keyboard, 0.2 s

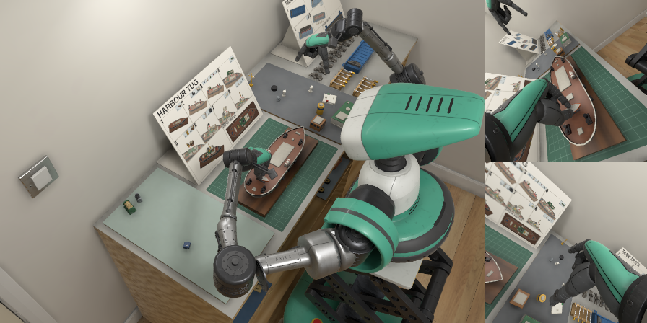R 241 899 1176, -2 100 0, -83 -1 55, 72, tips 15 -12 123, 15 106 124, 6 44 74, -9 40 66, -21 39 60. L 62 1062 819, 4 100 4, -53 5 -84, 0, tips 15 -38 125, 16 -55 126, 6 -43 75, -10 -40 66, -21 -39 60. Base. Camera 1155, 0 77 64, 100 0 0

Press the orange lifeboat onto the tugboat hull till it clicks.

R> x1 L> f3
